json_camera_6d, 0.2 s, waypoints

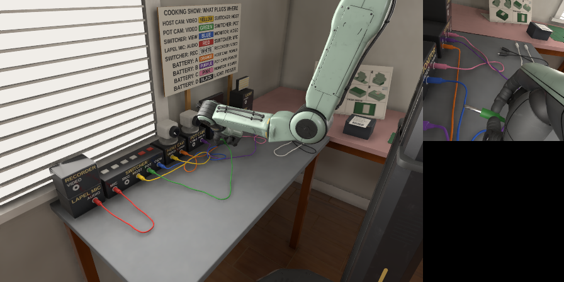R 55 13 1164, -17 66 74, 89 -21 40, 0, tips 21 42 128, 25 67 130, 8 54 75, -14 52 67. Base. Camera 635, 1 -88 -48
{"arm": {"position": [0.055, 0.013, 1.164], "rotation": [-0.416, -0.724, 0.549, 0.893, -0.212, 0.397], "gripper": 0.000, "thumb": [0.021, 0.042, 0.128], "index": [0.025, 0.067, 0.130], "middle": [0.008, 0.054, 0.075], "ring": [-0.014, 0.052, 0.067]}, "base": [0.000, 0.000, 0.000]}

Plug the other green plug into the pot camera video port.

{"arm": {"position": [0.021, 0.020, 1.161], "rotation": [-0.545, -0.687, 0.480, 0.809, -0.279, 0.517], "gripper": 0.000, "thumb": [0.025, 0.063, 0.116], "index": [0.029, 0.048, 0.117], "middle": [0.008, 0.054, 0.076], "ring": [-0.014, 0.051, 0.068]}, "base": [0.000, 0.000, -0.001]}
